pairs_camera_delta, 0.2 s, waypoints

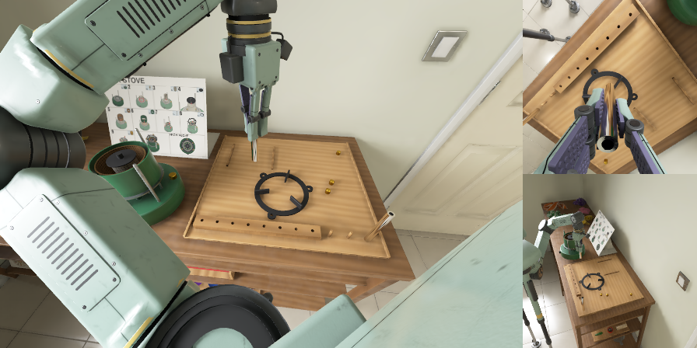R -16 -96 377, 1 70 72, -65 -54 53, 14. Base. Head -28 46. Camera 506, 0 -69 -72

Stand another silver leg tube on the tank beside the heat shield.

position x=-58 y=-22 z=+10 rotation rx=+0.3 ry=-7.1 rz=-6.6 grip=-6 | base forward=+0 left=+0 turn_left=+0.0
